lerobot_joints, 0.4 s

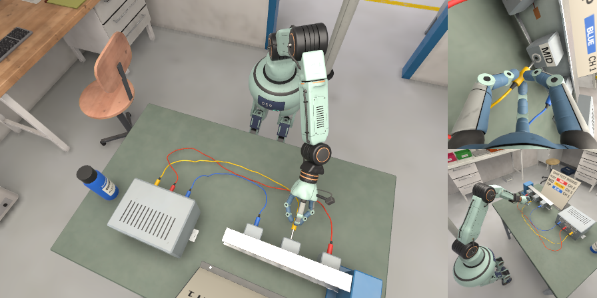R joints -27 38 92 71 -21 3, 673 263 82, 79 5 -61, 36 -85 39, 12, tips 0 -15 146, 9 5 145, -14 9 146. Torso joints 292. Base. Camera 955 168 1005, -43 -24 -87, -38 92 -7
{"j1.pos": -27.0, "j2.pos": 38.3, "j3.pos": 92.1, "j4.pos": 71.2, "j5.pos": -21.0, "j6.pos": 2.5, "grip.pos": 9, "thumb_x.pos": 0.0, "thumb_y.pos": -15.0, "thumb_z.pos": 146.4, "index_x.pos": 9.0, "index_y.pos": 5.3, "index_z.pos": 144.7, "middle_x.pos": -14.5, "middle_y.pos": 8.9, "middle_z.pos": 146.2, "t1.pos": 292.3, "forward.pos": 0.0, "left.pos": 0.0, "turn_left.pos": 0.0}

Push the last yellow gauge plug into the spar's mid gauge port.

{"j1.pos": -26.2, "j2.pos": 39.6, "j3.pos": 89.2, "j4.pos": 74.4, "j5.pos": -19.5, "j6.pos": -1.6, "grip.pos": 0, "thumb_x.pos": 0.0, "thumb_y.pos": -11.7, "thumb_z.pos": 145.1, "index_x.pos": 9.4, "index_y.pos": 5.4, "index_z.pos": 144.9, "middle_x.pos": -11.2, "middle_y.pos": 4.5, "middle_z.pos": 144.4, "t1.pos": 292.3, "forward.pos": 0.0, "left.pos": 0.0, "turn_left.pos": 0.0}
